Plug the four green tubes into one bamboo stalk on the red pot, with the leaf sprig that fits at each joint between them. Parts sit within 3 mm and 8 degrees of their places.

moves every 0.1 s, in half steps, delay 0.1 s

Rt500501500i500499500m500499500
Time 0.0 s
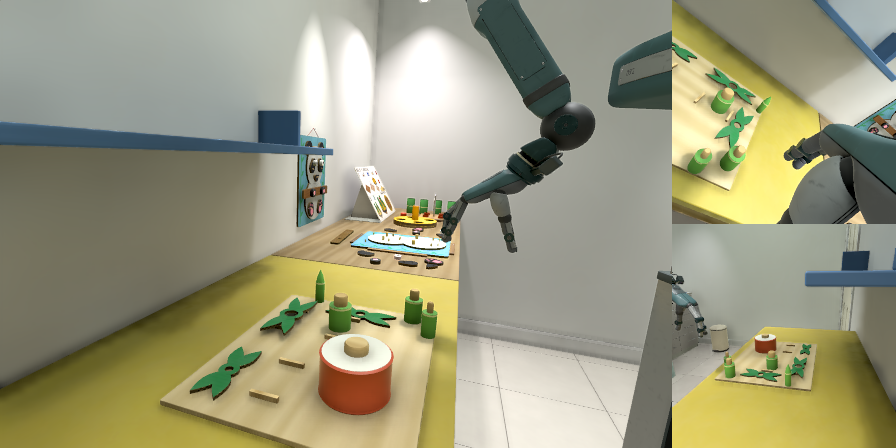C511 R567534412500600500417500556096t515488623i521606624m504606625e559403423

R492502499500498500500t500512501i500488501m500488500
R480506498500494500500t500511501i500487501
R458510494500490500500t500514501i500487501m500488500
R435516490500484500500t500513500i500488500m500488500
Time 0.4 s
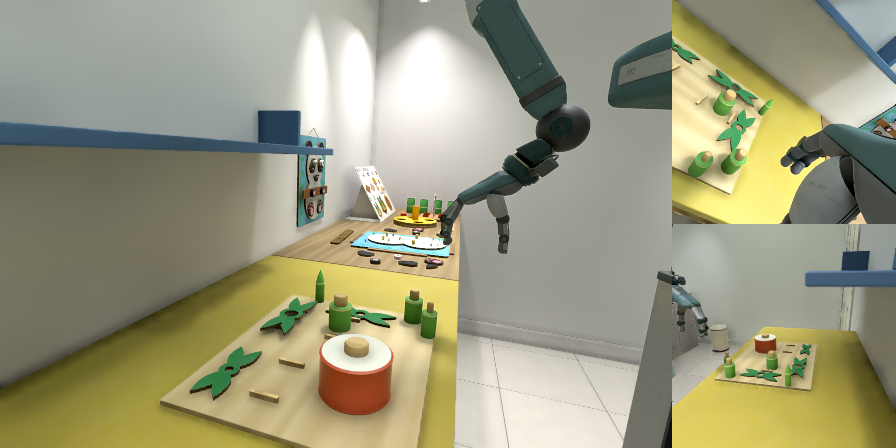C511 R563535412500600500415500552079t515500624i521592626m504594625e557403420

R415520488500480500500t500512500i500489500m500488500
R405524485500480500500t500512500i500490500m500488500
R401524485500482500500t500511500i500489500m500488500
R401524485500482500500t500504500i500497500m500499500
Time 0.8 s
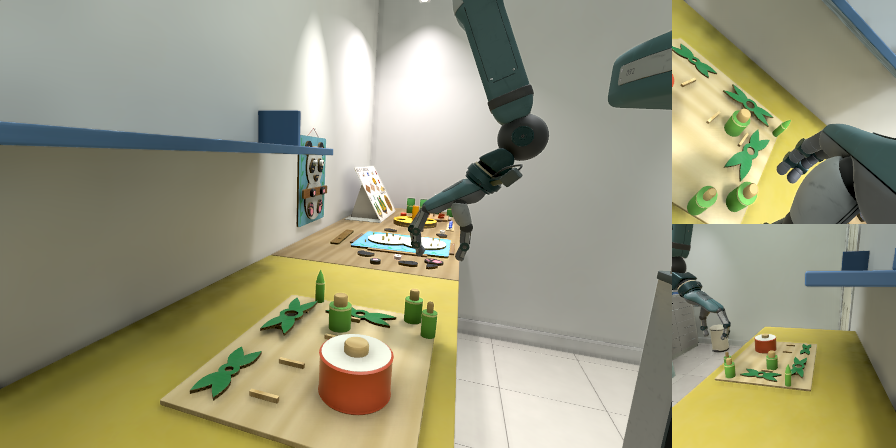C511 R544540409500600500408500540050t515515625i521579626m504579625e552402410

R401524485500484500500t501516497i500489498m500495498
R401524485500486502500t500503500i500497500m500496500
R401524485500488502500i500498500
R401524485500488500500t500502500i500498500m500499500
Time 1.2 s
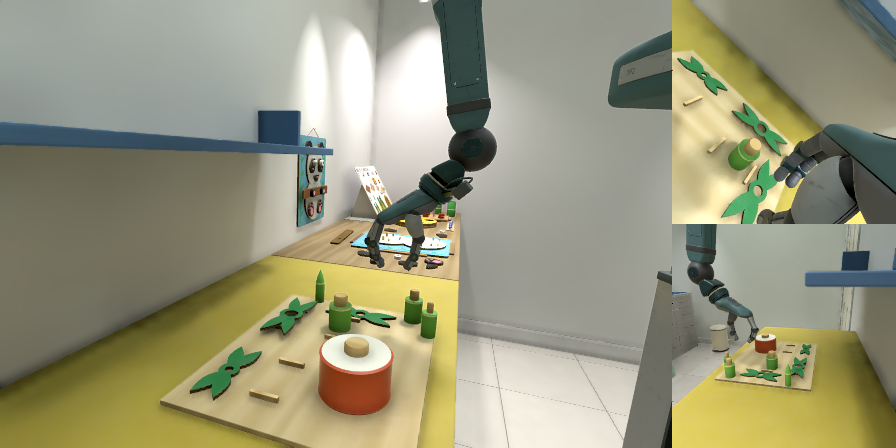C511 R526545407500600500405500531036t515523624i521572625m504575625e549403404

R405526483500490500500t500498500i500501500m500499500
R411528486500492502500
R437528490500494502500
R466528493
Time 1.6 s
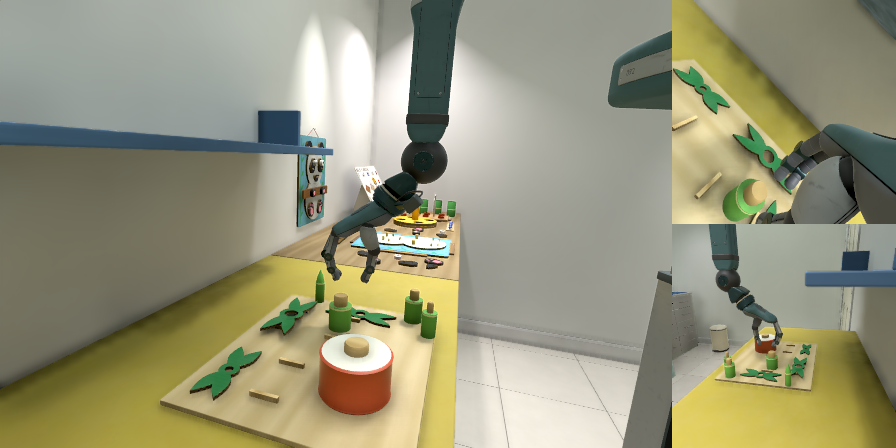C511 R505551404500600500403500524038t515521624i521573625m504574625e545411398

R488520497
hold
hold
R502502500
R502514498
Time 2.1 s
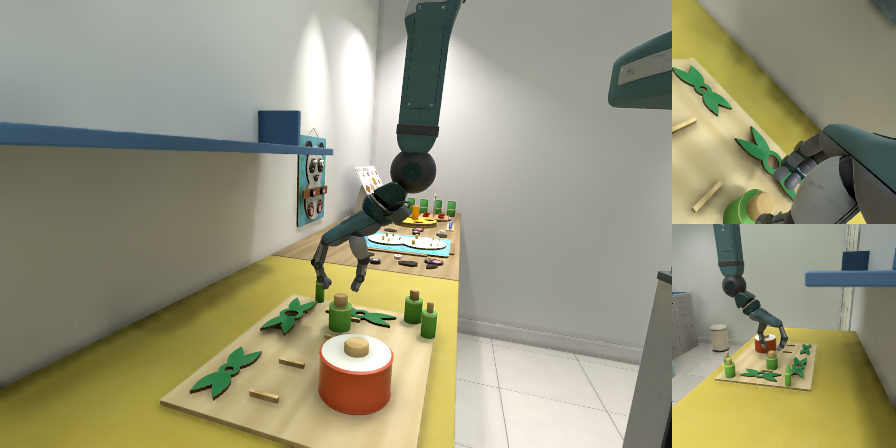C511 R504554403500600500403500524038t515520624i521573625m504574625e545414397

R502526496500498500500t500504500i500495500m500495500
R502532496
R500530500i500495500m500495500
R500520500t500503500i500495500m500495500
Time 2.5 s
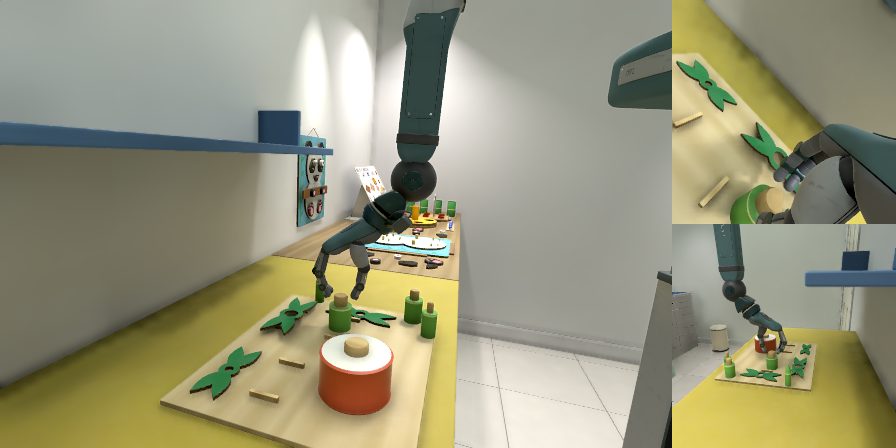C511 R504559403500600500403500523031t515523624i521569625m504569625e544420397

Rt500503500i500495500m500495500
Rt500503500i500495500m500495500
Rt500503500i500495500m500495500
Rt500499500i500499500m500495500
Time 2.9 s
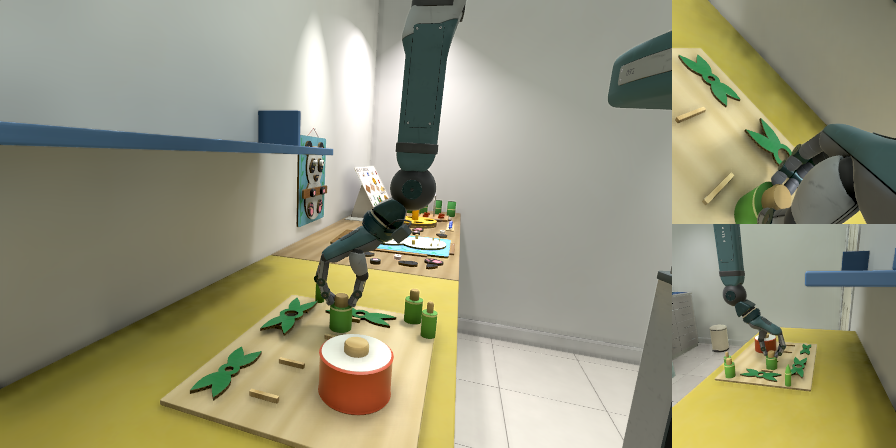C511 R504561403500600500403500523024t515526624i521564626m504564625e544421397

Rm500495500
Rt500504500i500496499m500500499
Rt501512498i500492498m500499499
R500498500t501516496i500491497m500498498
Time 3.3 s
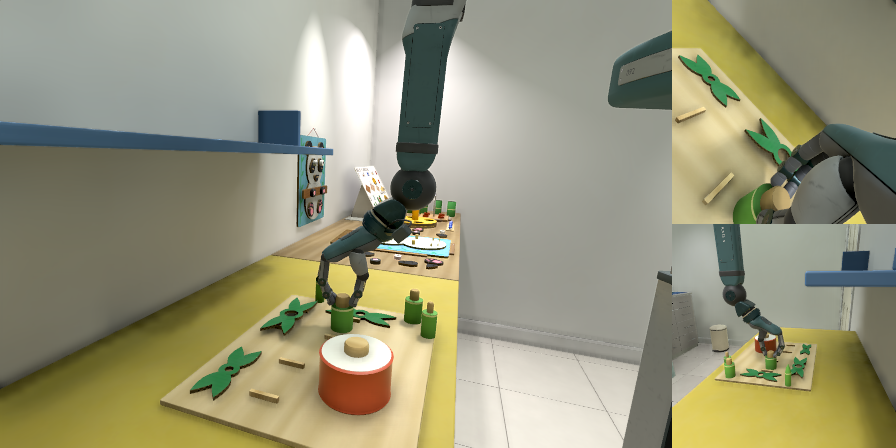C511 R504561403500600500403500523022t515524624i521563625m504560625e544421397

R500488500t500511497i499493498m500497499
R500474498t501512497i499492498m500496499
R501454484500496500500
R503440466500492500500t501511497m500496498
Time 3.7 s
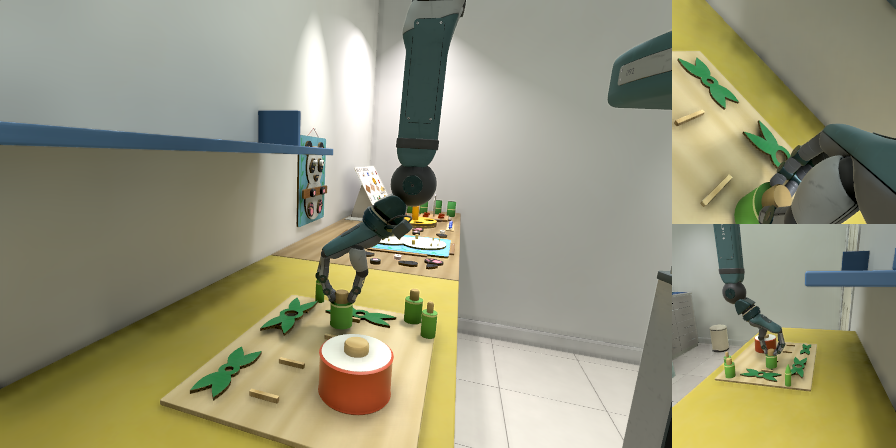C511 R504558403500600500403500523019t515528624i521561625m504562625e544418397

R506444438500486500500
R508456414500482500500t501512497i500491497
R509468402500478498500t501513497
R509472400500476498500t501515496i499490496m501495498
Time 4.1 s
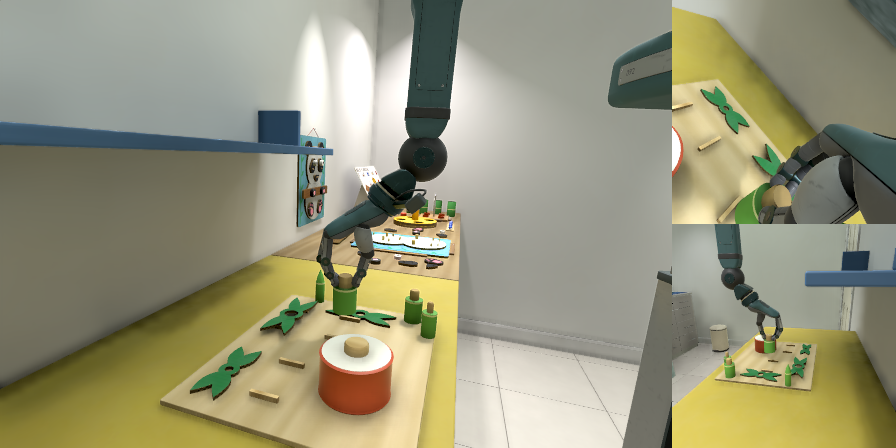C511 R505547391500600500401499514019t515527624i521561626m504561625e545407389

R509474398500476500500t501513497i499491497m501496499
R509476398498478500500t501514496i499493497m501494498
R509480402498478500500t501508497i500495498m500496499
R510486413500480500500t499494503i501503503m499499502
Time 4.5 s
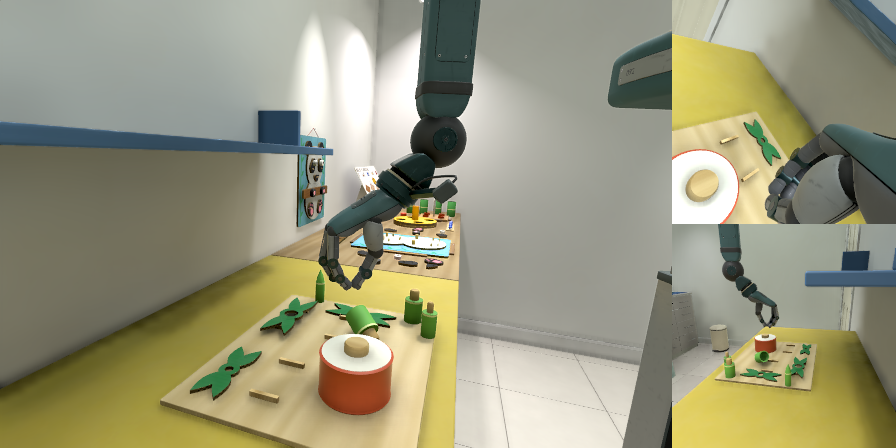C511 R507542371500600500400500497000t516540621i521552622m505557623e546401376

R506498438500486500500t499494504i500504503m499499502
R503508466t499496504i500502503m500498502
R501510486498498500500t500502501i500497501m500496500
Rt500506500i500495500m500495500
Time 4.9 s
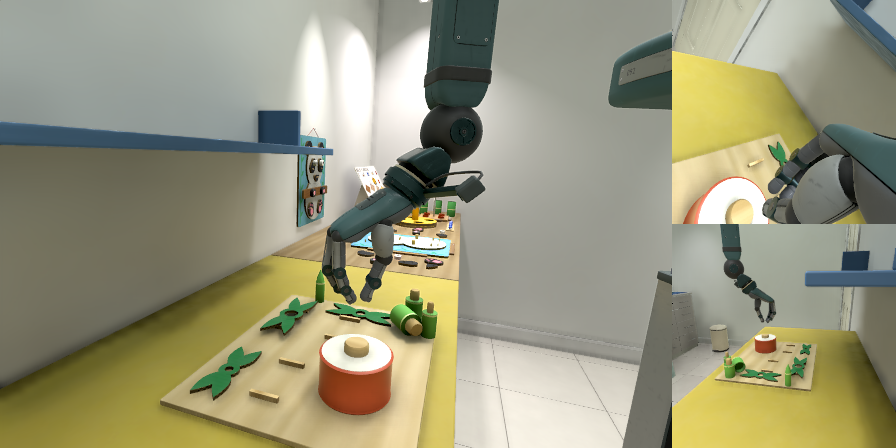C511 R509541358500600500401500486005t515535625i521555626m504554625e546401367

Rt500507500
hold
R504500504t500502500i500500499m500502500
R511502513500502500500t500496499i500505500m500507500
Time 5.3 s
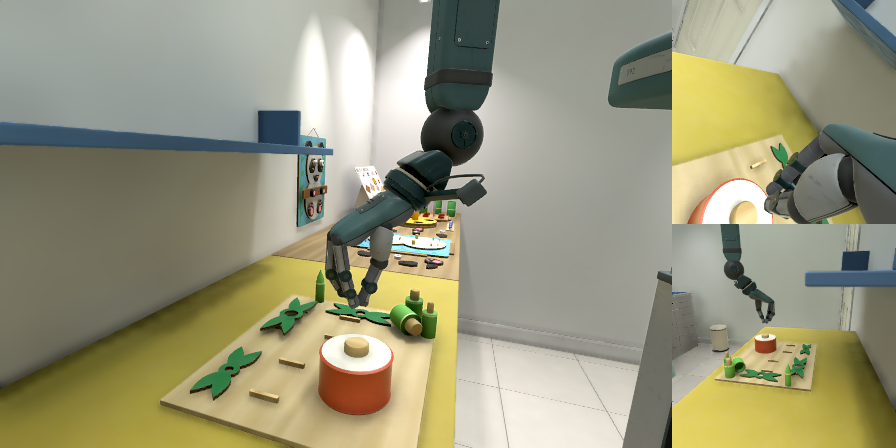C511 R509541357500600500401500486000t515541625i521552626m504550625e546401367

R526506528500506502500t500489499i500511500m500513500
R542512548500512504500t500487499i500513500m500513500
R557516563500516504500t500490500
R564516572500518504500
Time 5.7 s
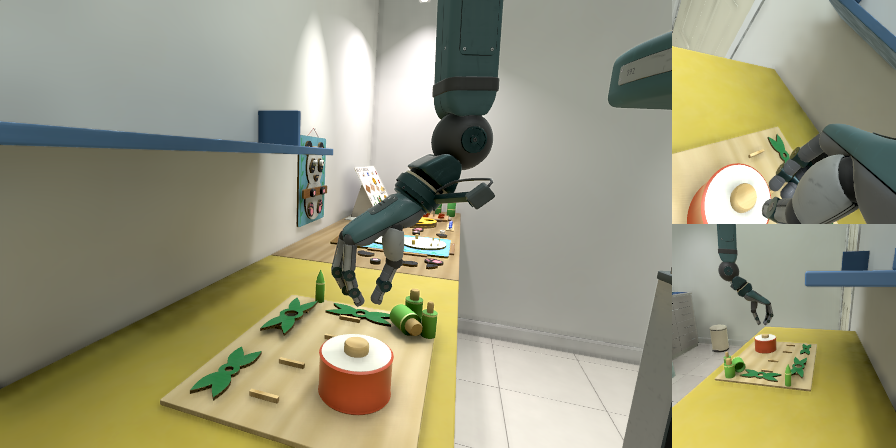C511 R514543363499600500400499491014t515533624i521561625m504562625e546402370

R565518576500520504500
R567518576502520504500
R567518576502522504500
R567518578502524504500
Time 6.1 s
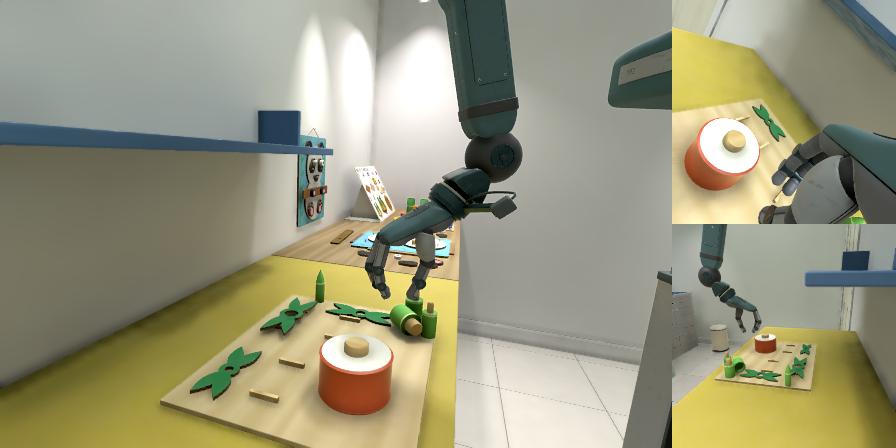C511 R527546378495600500400495505024t515527624i521566625m504566625e544408381

R567520576502526504500
R562522572502526504500
R549524557502520502500
R527526533502512502500
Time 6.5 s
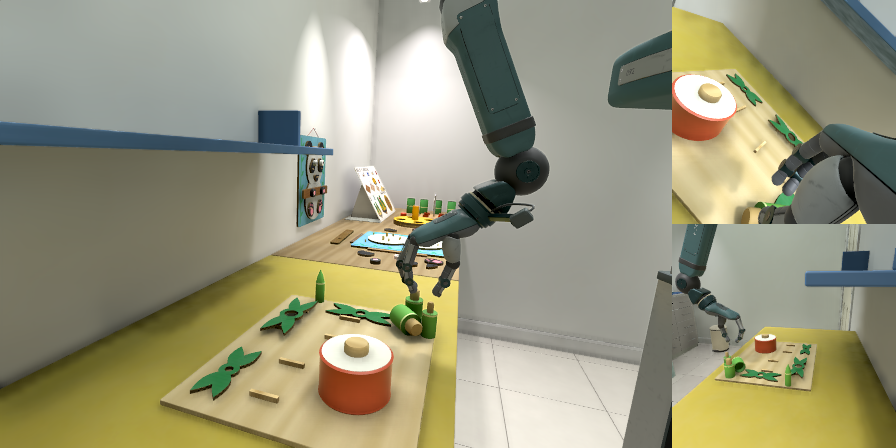C511 R542551395492600502403492524024t515527624i521566625m504566625e545419399

R511522515
R503512506
hold
hold
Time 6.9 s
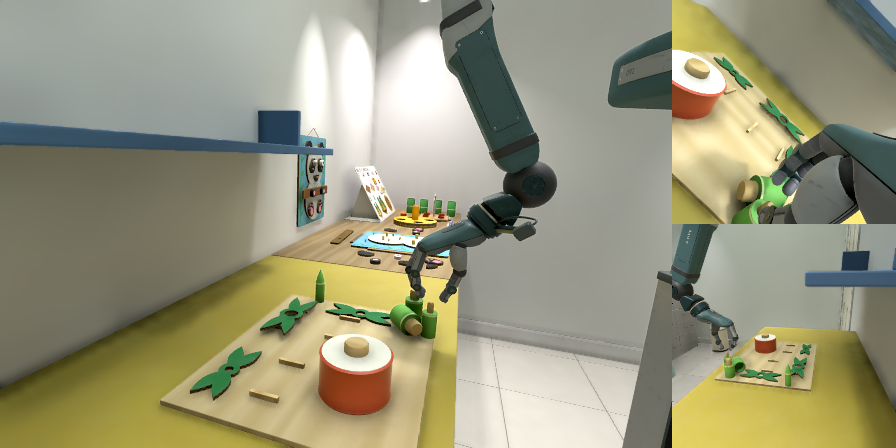C511 R544554398491600503404491528024t515527624i521566625m504566625e545423401

R500500500
R500506502
R500516504500502500500
R499524506t500506500i500495500m500495500
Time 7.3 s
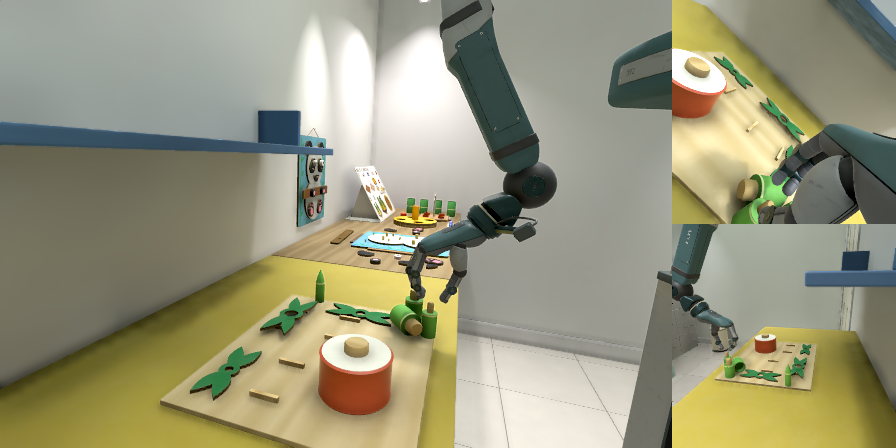C511 R544555398491600503404491528024t515527624i521566625m504566625e545423402

R500528504498502500500
R502524502i500495500m500495500
R502512502500500500500t500505500i500495500m500495500
Rt500504500i500495500m500495500
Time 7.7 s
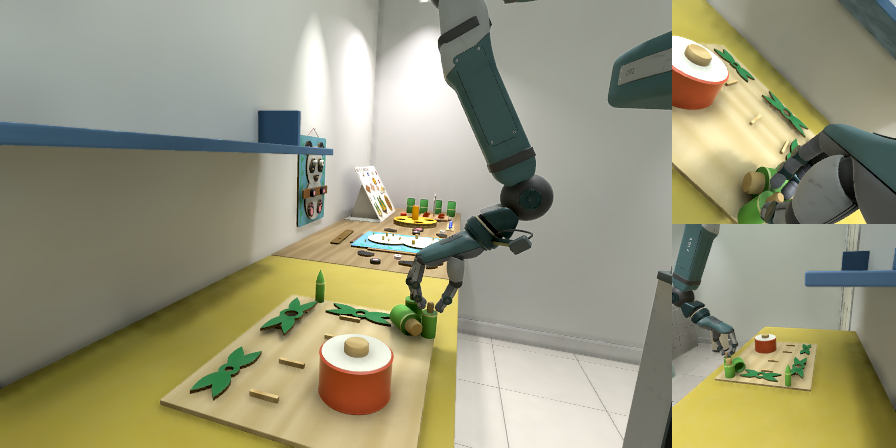C511 R544560399492600502405491529014t515533624i521561625m504561625e545428402

Rt500504500i500495500m500495500
Rt500505500i500494500m500495500
Rt499500500i500499500m500495500
Rt500504499i500497499m500499499
